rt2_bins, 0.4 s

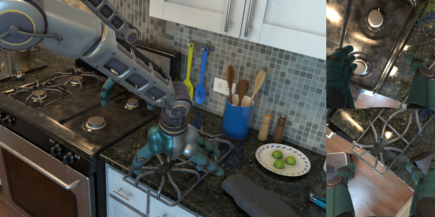R 846 75 129, 8 36 -93, 100 -8 5, 185, tips 0 -107 232, 37 164 207, 0 106 235, -37 164 207. L 739 604 105, 3 17 -99, 92 -38 -4, 185, tips 0 108 232, 37 -105 235, 0 -105 235, -37 -106 235. Camera 639 -855 877, 16 86 -48, 99 -15 6

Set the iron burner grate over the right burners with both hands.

0 128 128 125 128 128 128 56 128 134 128 128 128 128 128 116 128 128 128 128 154 86 129 125 127 120 54 128 122 128 128 140 128 128 140 128 128 139 128
